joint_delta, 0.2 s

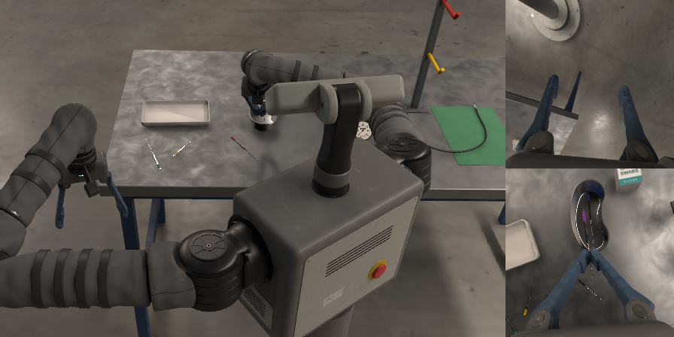R joints 75 44 -71 92 92 -119 -55, 654 -344 93, 33 -32 -89, -68 -73 1, 1. L joints 87 63 -70 120 146 -133 86, 430 300 177, 0 0 -100, 35 94 0, 124. Camera -491 585 1090, 60 -48 -64, -60 -80 4

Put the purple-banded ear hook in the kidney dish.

R503478523382447555398499
